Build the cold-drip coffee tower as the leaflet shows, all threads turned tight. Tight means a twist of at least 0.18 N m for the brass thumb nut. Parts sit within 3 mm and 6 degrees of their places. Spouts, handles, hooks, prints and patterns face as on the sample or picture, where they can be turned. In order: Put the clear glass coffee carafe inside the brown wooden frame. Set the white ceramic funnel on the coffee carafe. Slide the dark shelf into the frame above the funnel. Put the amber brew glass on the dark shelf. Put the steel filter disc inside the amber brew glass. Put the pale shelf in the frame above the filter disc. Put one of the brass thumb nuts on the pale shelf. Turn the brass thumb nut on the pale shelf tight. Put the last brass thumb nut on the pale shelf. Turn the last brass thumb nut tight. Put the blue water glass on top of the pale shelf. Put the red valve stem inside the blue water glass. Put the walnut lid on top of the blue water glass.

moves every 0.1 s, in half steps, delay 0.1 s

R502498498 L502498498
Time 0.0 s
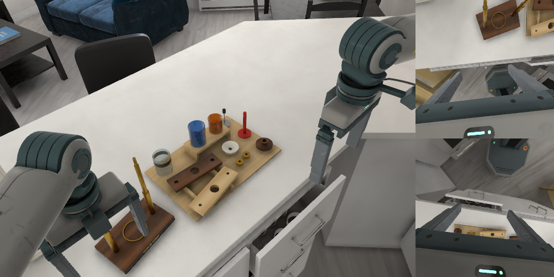C544 R560633363500600500427500432128e638579393 L447642319500600500573500568128e438580234

R500498498500526500500 L500498488
R500498498500564500500 L501498476
R500498498500600500500e502482494 L500498452
R502498496500622500500 L498498430
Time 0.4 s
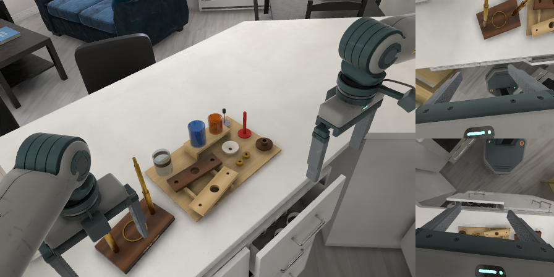C544 R560633363500600500412500452128e638578393 L447642316500600500573500568128e437581232

R502498496502630500500 L497498416
R502498496502634500500e504476492 L499498416
R500498496500634500500 L498498432
R500498498500634500500 L500498454
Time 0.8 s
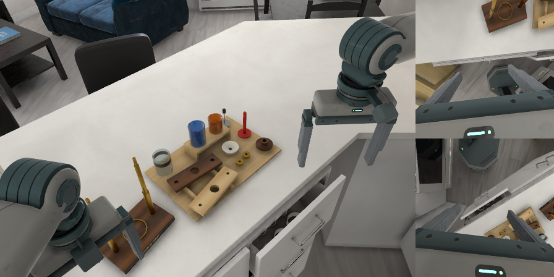C544 R560633362500600500401500511128e639576392 L447642305500600500573500568128e436581222

R502498500500634500500e502476492 L501498474
R502498500500634500500
R502498500500610500500 L502498494
R502498498500572502500
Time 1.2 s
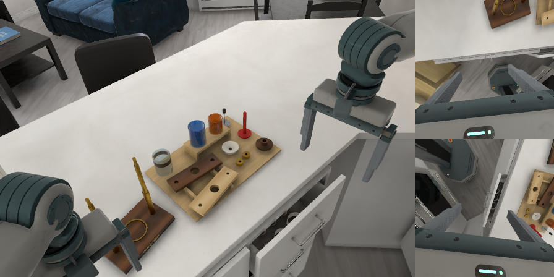C544 R560633363501600500432501574128e640572390 L446642301500600500573500568128e435582217

hold
hold
hold
hold
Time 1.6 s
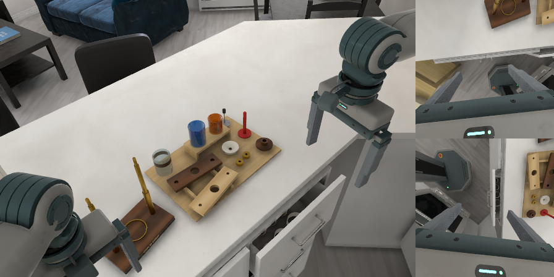C544 R560633363500600500451500587128e640570390 L446642301500600500573500568128e435582217

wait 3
R502496496 L504496496
hold
hold
R502498496
hold
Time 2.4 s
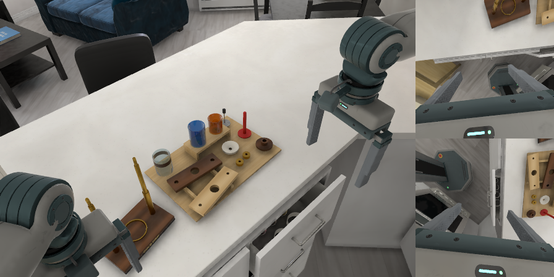C544 R560633362500600500451500587128e641570390 L447642301500600500573500568128e435582217

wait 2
B504501505
B513505518
B525510536
R490500500500500498500 B536514550
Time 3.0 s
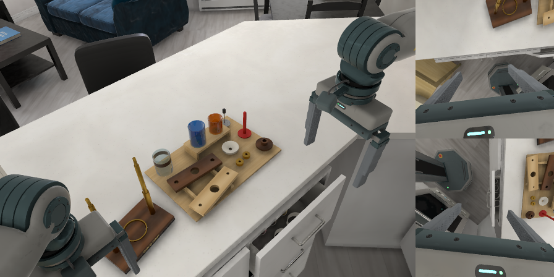C544 R554632362499600500448500585128e628571394 L443641297499600500571501570128e431582211

B542517558
R492500498 B543517560
B539516554
B530512542
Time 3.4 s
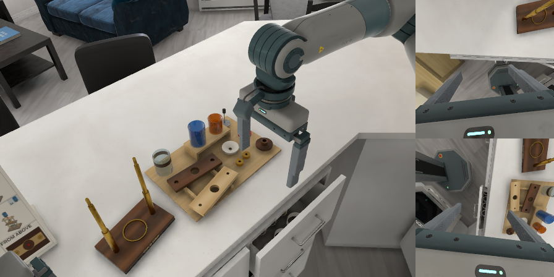C544 R514633362501600500434501575128e584570405 L415643279501600500558500581128e421582192

B517507525
hold
hold
hold
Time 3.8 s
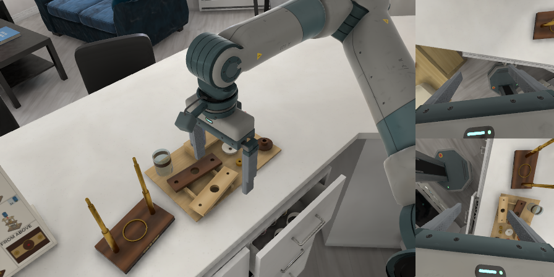C544 R502632358500600500430500571128e573570406 L408642270500600500553500585128e419582186

hold
hold
hold
hold
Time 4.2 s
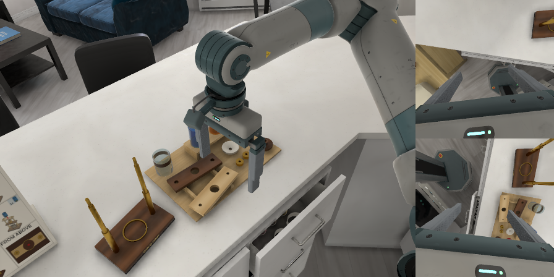C544 R502633359500600500430500571128e573570406 L409642271500600500553500585128e419582187

hold
hold
hold
hold
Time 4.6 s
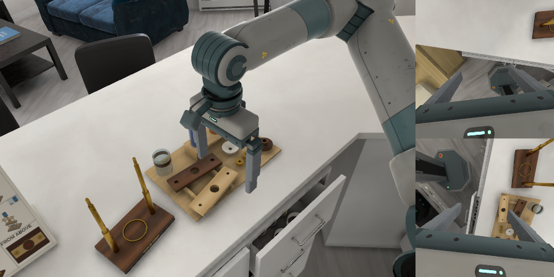C544 R503633359500600500430500571128e573570406 L409642271500600500553500585128e419582186

hold
hold
hold
R490506512498504502500
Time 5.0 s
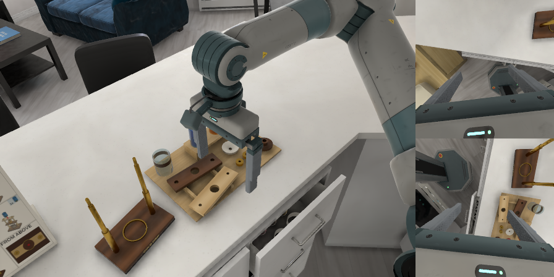C544 R502633359500600500430500571128e573570406 L408642271500600500553500585128e419582186

R475516529496510506460
R450534552492522512460
R429550574487530518460
R415562587483538521489e513562520
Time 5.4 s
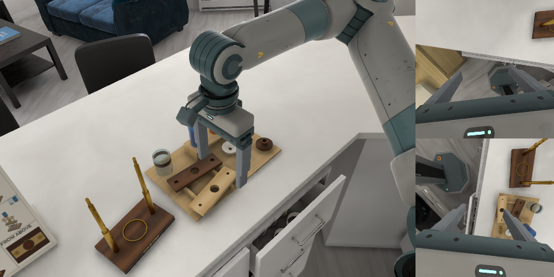C544 R498636364497600497434500575080e574575408 L409642271500600500553500585128e419582186

R409568595483542525500e513560518
R407570599485544528500
R407572599487544530500
R405572599489544530500
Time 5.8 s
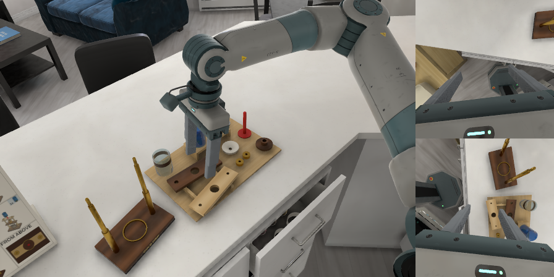C544 R485645376486599491450501586078e576582410 L409642271500600500553500585128e419582186

R404572601491544530500
R404572601493544532500e492552508
R404572603495544532500
R404572603495544534500
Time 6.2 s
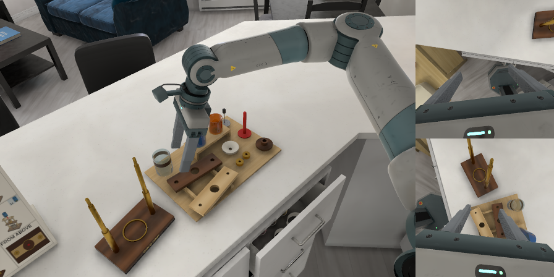C544 R469658394467594490474501596078e575593412 L409642271500600500553500585128e419582186

R404572603497544532500
R408574601499542532500
R415572593501540528500
R431564578501532524500e462540497
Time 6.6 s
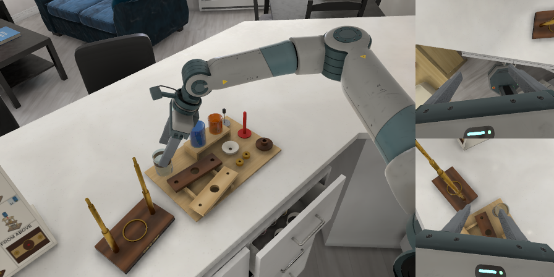C544 R456668408453588496493500600078e573599413 L409642271500600500553500585128e419582186

R448550556501524518500e466534497
R467534535502514512500e474522497
R481520519
hold
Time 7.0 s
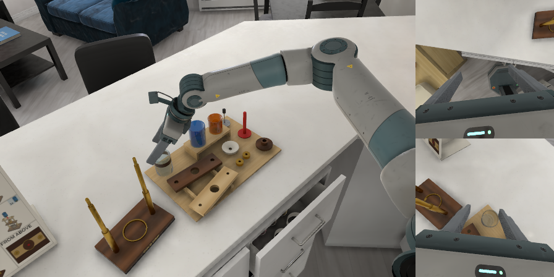C544 R446677418444583504508500600078e568605413 L409642271500600500553500585128e419582186

hold
hold
hold
hold
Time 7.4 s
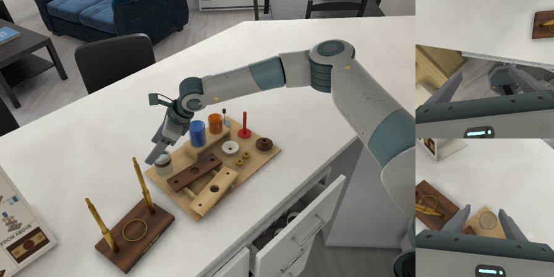C544 R445679420443582505509500600078e568605413 L409642271500600500553500585128e419582186

R508510504
R514524510
R521544519
R523554521
R519560517
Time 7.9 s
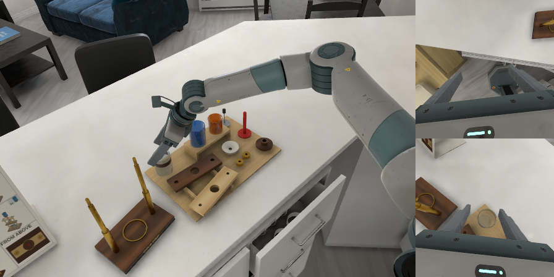C544 R447683422443582505509500600078e568607413 L409642271500600500553500585128e419582186

R512556510
R506544504
R502532500
R502518498
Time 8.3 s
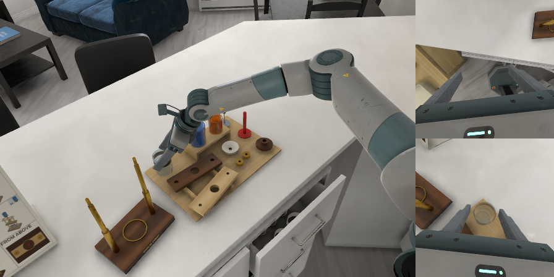C544 R449692424443582505509500600078e569612413 L409642271500600500553500585128e419582186

R502510498
hold
R502500498
hold
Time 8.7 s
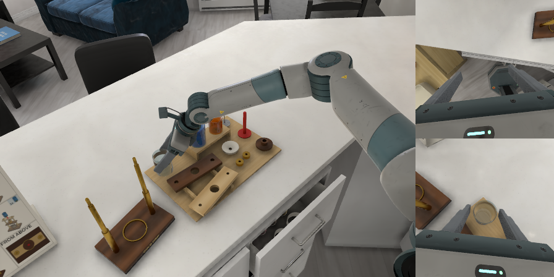C544 R449693424443582505509500600078e569613413 L409642271500600500553500585128e419582186

R502498498502500502475
hold
hold
R502498496500500500500
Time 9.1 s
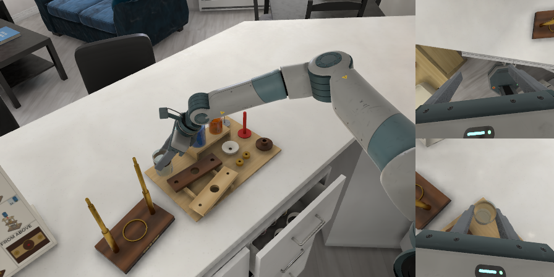C544 R449693424442582506509500600057e569613413 L409642271500600500553500585128e419582186

R502488494
R502470492500502500496
R509448472500506500500
R522434443500510500500e520462505
R537434407500514500500e526462505
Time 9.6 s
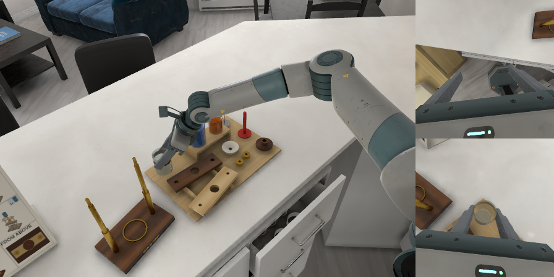C544 R449689422443582506511500599057e571610413 L409642271500600500553500585128e419582186

R546444382500516500500e526468503
R551460368500518500500e520484503
R551474360498520500500e504494500
R547482358498522500500e482502497
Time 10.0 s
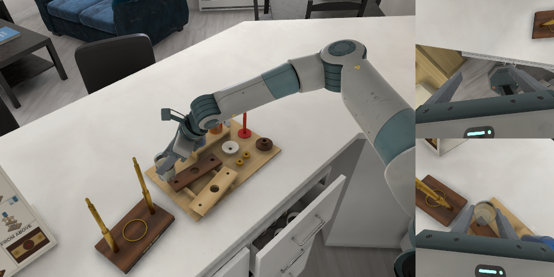C544 R455682407444582511518499598057e575606414 L409642271500600500553500585128e419582186

R537488355498522500500e458508495
R519492353500522500500e426510491
R495498352500522500500e389512482
R467502361500522500500e355512469
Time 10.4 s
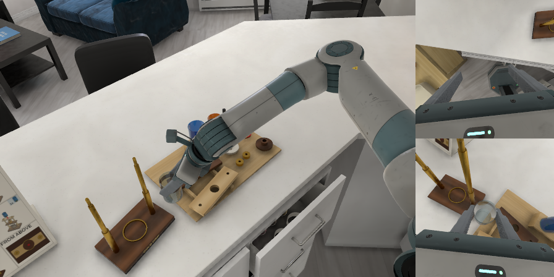C544 R461680383445582518531500595057e567607412 L409642271500600500553500585128e419582186

R438508374500520500500e339516456 Le498504504
R426510395500516500500e346518449
R425508421500512500500e376516454
R440506446500508502500e409516461
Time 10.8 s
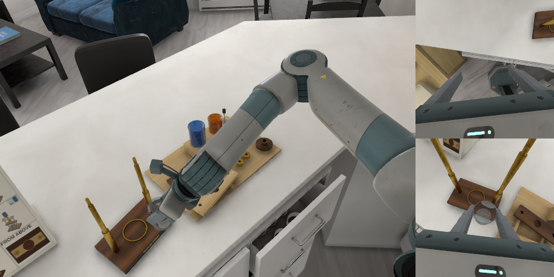C544 R454681366448582523540499592057e549609408 L408642271500600500553500585128e419582186

R457502469e441510472
R475502481e463506481
R486500492500502502500
hold
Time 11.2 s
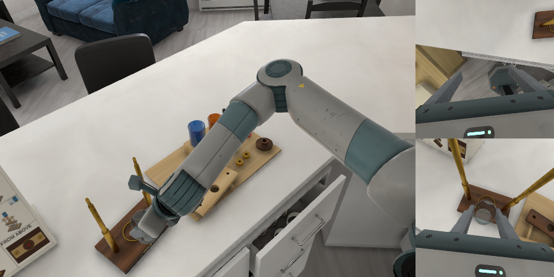C544 R445682359448582525543500590057e537610403 L409642271500600500553500585128e419582186

hold
R502498500
hold
hold
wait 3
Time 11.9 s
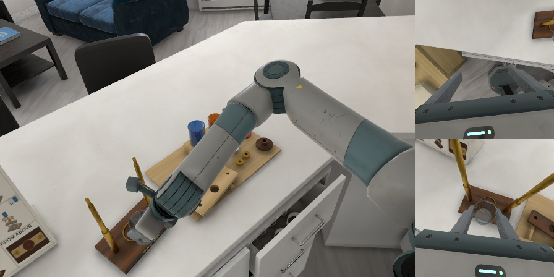C544 R444682358448582525544500590057e536611402 L409642271500600500553500585128e419582186

R504498502
hold
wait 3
R490500508
R477502519
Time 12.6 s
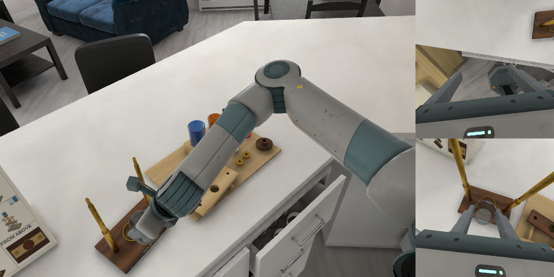C544 R444682359448582525544500590057e536611402 L409642271500600500553500585128e419582186

R461506531
R453508538
R453512538
R459516533
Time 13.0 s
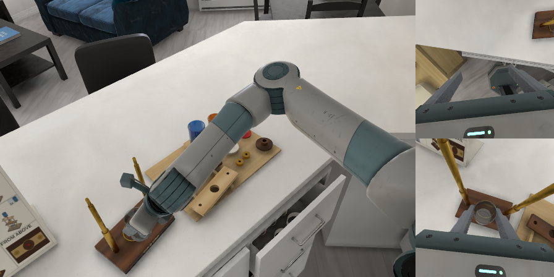C544 R440684362448582525544500590057e536611402 L409642271500600500553500585128e419582186

R473518521500500500500e488508494
R488520512
R498520504
R502520500
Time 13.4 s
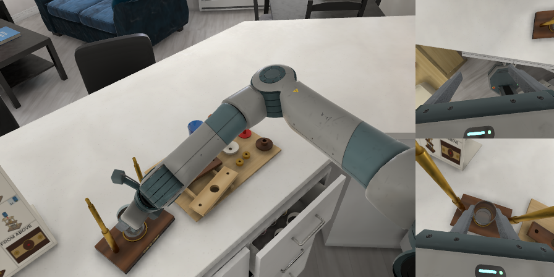C544 R434687367448582525544500590057e534613401 L409642271500600500553500585128e419582186

R502518500
R502512500
hold
hold
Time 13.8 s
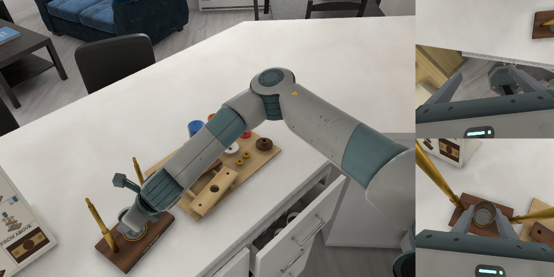C544 R434690367448582525544500590057e534615401 L409642271500600500553500585128e419582186

hold
R502500500500500500511
hold
hold
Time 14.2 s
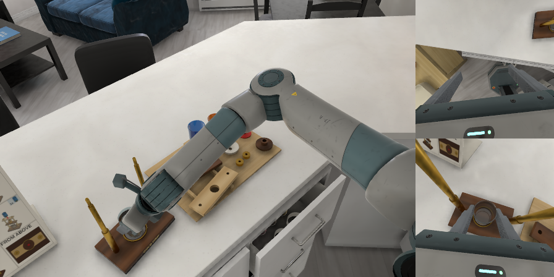C544 R434690367448582525544500590068e534615401 L409642271500600500553500585128e419582186

hold
R504494498
R512478496
R524458493
R548432490e527460517 Le498504506
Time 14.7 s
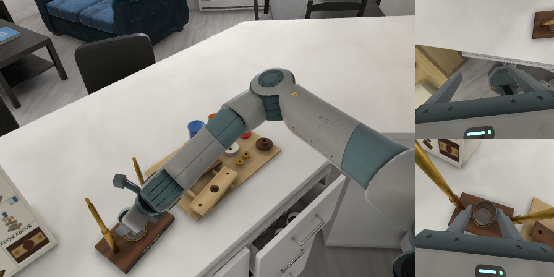C544 R434689367449582525544500590068e535614401 L408642271500600500553500585128e419582186

R577414487e547448524 Le498504506
R606420494e573452535
R630436506e595460539
R637458535e624474546
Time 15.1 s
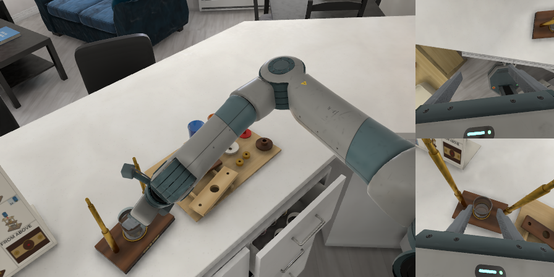C544 R445677365448582525544500590068e544607406 L409642271500600500553500585128e419583186

R634470565498502498510e645480545
R621478592e659488539
R608478612498504496500e661488532
R596478623e659492521
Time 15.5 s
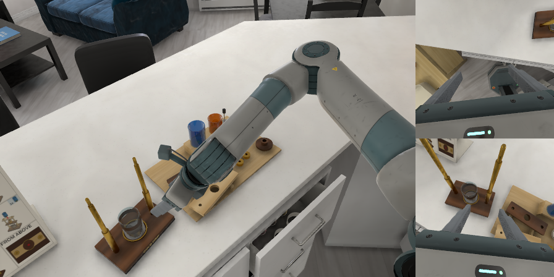C544 R465673375448582525544500590078e568604412 L409642271500600500553500585128e419583186

R588474631498504496500e652494511
R581476635e644496503
R577476639498504496500e632500497
R575480639e616500490
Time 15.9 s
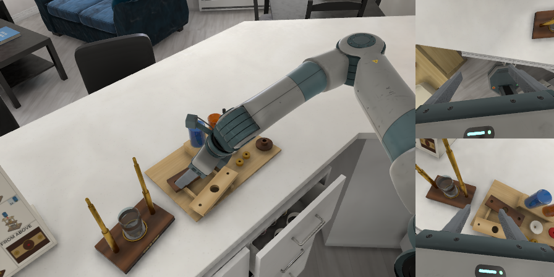C544 R477670393450583525545500589078e586603414 L409642271500600500553500585128e418582186

R573488641500504498500e606504488
R573502639500504498500
R573516637500504498500
R574538631500504498500
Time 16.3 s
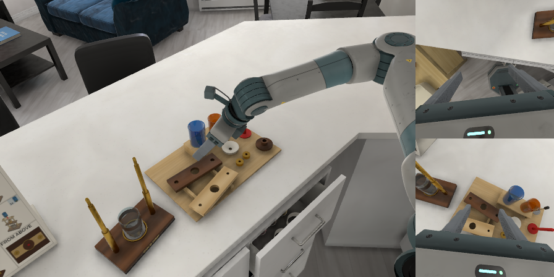C544 R488668414452584525547500588078e604603412 L409642271500600500553500585128e418582186

R572558623500504498500
R568580610
R563592594
R552592572
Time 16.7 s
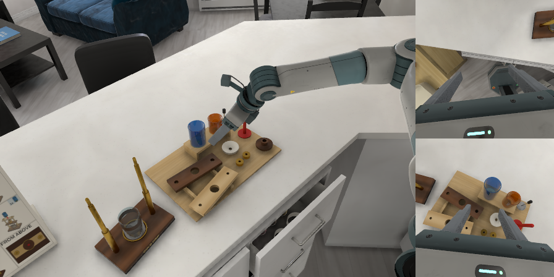C544 R500677436453585525548500588078e616608409 L409642271500600500553500585128e418582186

R540582549
R527562529
R518542515
R510522506
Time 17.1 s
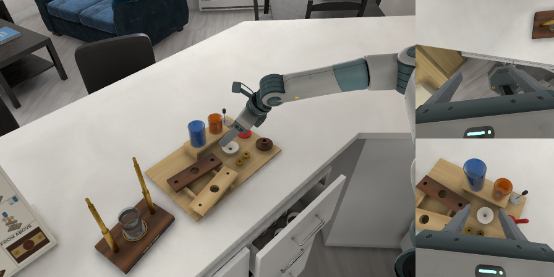C544 R506689444454585525549500587078e618610409 L409642271500600500553500585128e418582186

hold
hold
hold
R500498498
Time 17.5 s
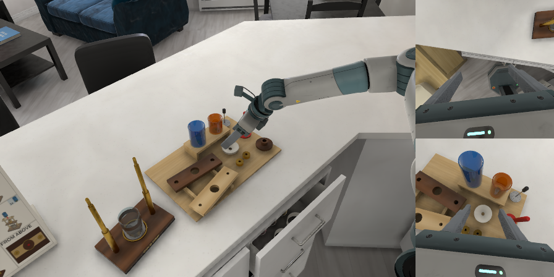C544 R507692445454585526549500587078e618611409 L409642271500600500553500585128e418582186

hold
R500500498
R498514498
R496530498e480502507
R496546498
R496552498
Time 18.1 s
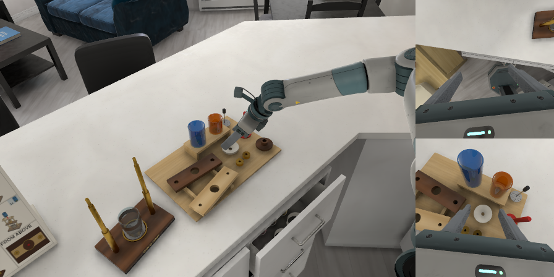C544 R507694445454585526549500587078e617611409 L409642271500600500553500585128e418582186

R498546498
R500536496
R502520496
R502510496
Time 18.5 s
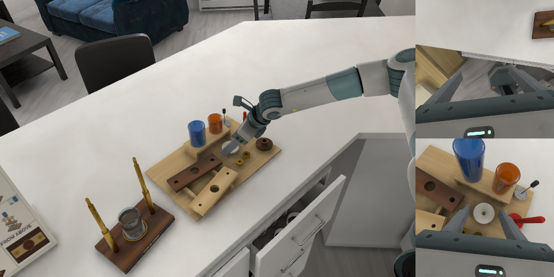C544 R506702445454585526549500587078e615612410 L409642271500600500553500585128e419582186

hold
R500500498
hold
R500498498500500500477
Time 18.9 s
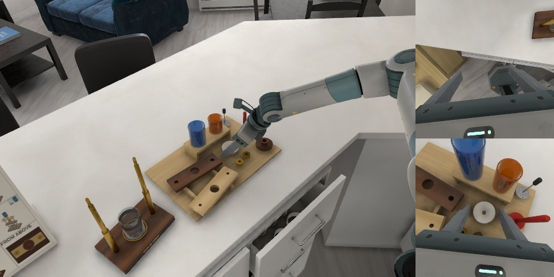C544 R506704445454585526549500587078e614613410 L409642271500600500553500585128e419582186

hold
hold
hold
R500488494
R496470490
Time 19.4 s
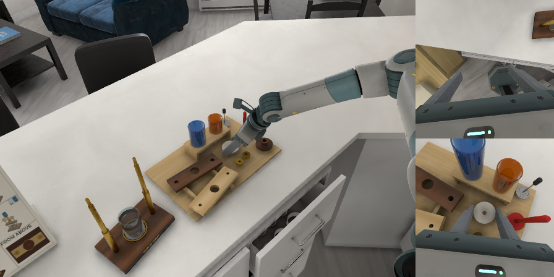C544 R506704445454585526549500587058e614613410 L409642271500600500553500585128e419582186

R487452472500502500500
R474438445
R459434415500504498500
R446438394e460484513
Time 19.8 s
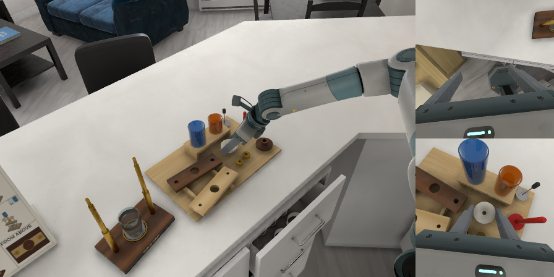C544 R505699442454585526549500587058e615612410 L409642271500600500553500585128e419582186

R438444380500504500500
R436454374500504500500
R436458370
R434462370500504500500
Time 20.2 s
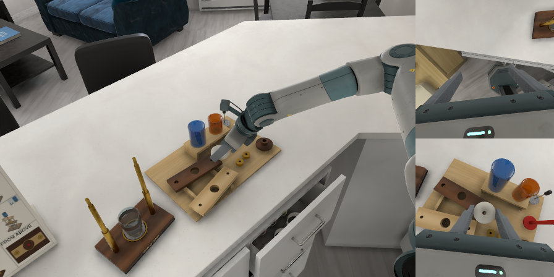C544 R494689423455585527551500586058e606610412 L409642271500600500553500585128e419583187

R435466368e397492514
R433470368500504500500e384490512
R433472368500504500500e374488508
R432474370500504500500e364492501
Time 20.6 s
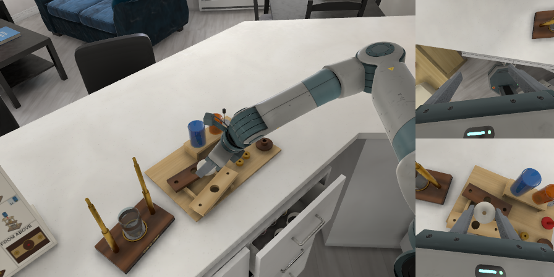C544 R485685406455585528553500585058e594609414 L409642271500600500553500585128e419582187

R428474369e356496495
R426474373500504500500e346496485
R418476377e343494477
R412476383500504500500e339492466
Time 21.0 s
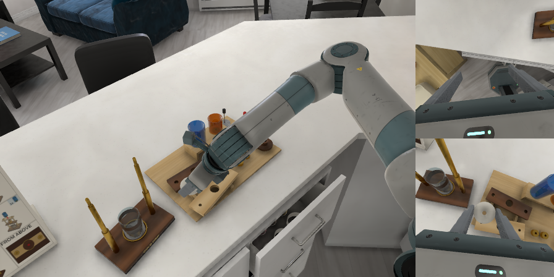C544 R474681386456585529555499584058e573608413 L409642271500600500553500585128e419582186

R402480393500504500500e339490456
R391480404500504502500e342492445
R382486426500504502500
R376492454500504502500
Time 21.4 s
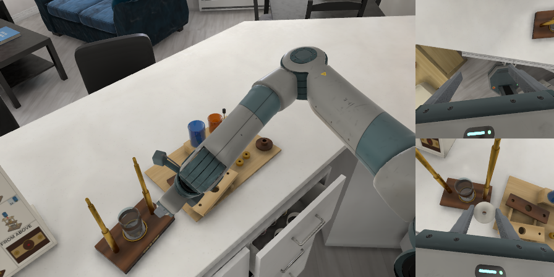C544 R459678369457585530557499582058e548606407 L409642271500600500553500585128e418582186

R384496484
R404500507
R429502518500502502500
R455504518
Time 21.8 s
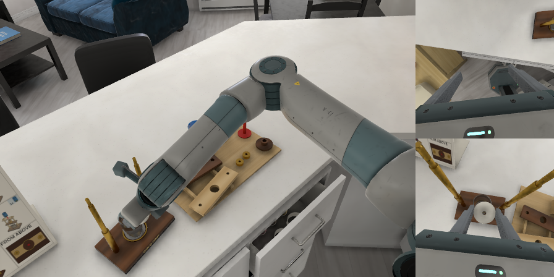C544 R439677364458585531558499581058e531607399 L408642271500600500553500585128e419582186

R473502515e486500492
hold
hold
hold
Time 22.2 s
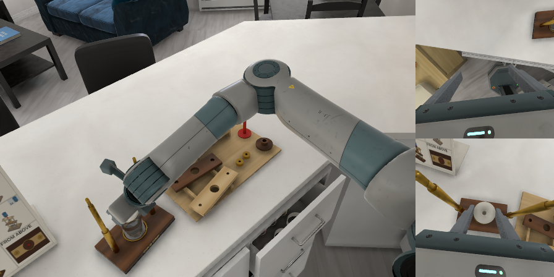C544 R435678367457585531559500581058e529607398 L409642271500600500553500585128e419583186

hold
hold
R504504500
R502510500
R504518500
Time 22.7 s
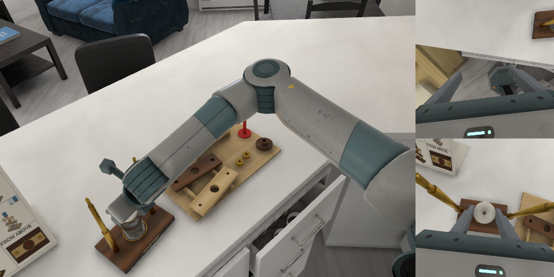C544 R435679367457585531559500581058e529607398 L409642271500600500553500585128e419583186

R502522500
R502520500
R502514500
hold
